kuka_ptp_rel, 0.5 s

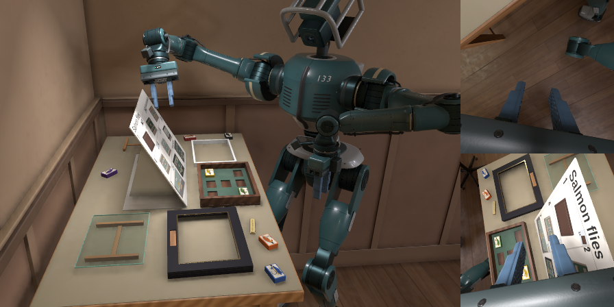R joints 124 61 -107 92 -59 73 -11, 516 -272 294, 31 45 -84, 67 -73 -14, 36. L joints 104 54 -108 125 -86 80 -20, 362 198 89, -1 0 -100, -100 0 1, 36. Torso joints 350. Base. Camera 1334 618 648, -73 -56 -40, -62 79 2

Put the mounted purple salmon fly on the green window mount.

R: PTP_REL {A1 -4.35, A2 1.51, A3 4.59, A4 -20.62, A5 3.42, A6 4.18, A7 -18.51}
L: PTP_REL {A1 -0.01, A2 -0.04, A3 0.00, A4 -0.05, A5 0.01, A6 0.00, A7 -0.01}
